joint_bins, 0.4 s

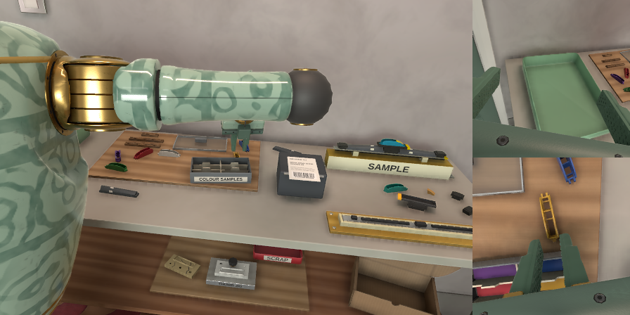R joints 83 91 -87 109 -119 64 0, 462 -490 71, 36 2 -93, 6 -100 0, 21. L joints 13 48 54 143 -119 108 -35, 387 337 334, 77 -48 -41, -55 -83 -6, 110. Torso joints 250. Base. Camera -412 -395 522, 87 -9 -49, -8 -100 4

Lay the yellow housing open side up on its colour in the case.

125 125 126 124 128 122 130 48 128 128 128 128 128 128 128 255 128 128 128 128
